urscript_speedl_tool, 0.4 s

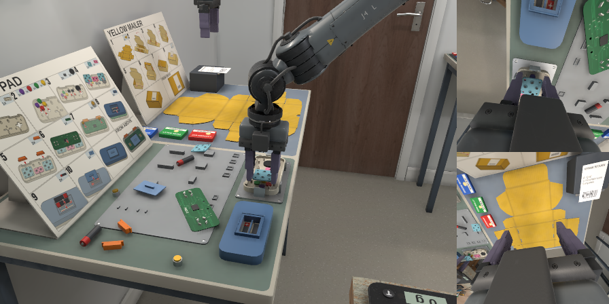R -59 213 1283, 0 100 0, 24 0 97, 94. L 74 423 729, 0 100 0, -97 0 26, 42. Base. Camera 470, 0 45 89, 100 0 0

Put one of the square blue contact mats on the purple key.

speedl(in_tool([0.000, 0.000, 0.000, 0.00, 0.00, 0.00]), a=5) # right
rq_move(0) # right
speedl(in_tool([0.001, -0.003, 0.014, -0.01, 0.01, -0.02]), a=5) # left
rq_move(148) # left
set_base([0.000, 0.000, 0.000])
